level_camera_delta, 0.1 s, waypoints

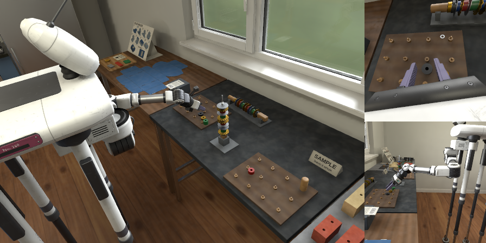R -1 837 1282, 47 71 52, 74 0 -67, 44. Base. Camera 902, -7 58 81, 99 13 0

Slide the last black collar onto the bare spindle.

R500528502 B500500500
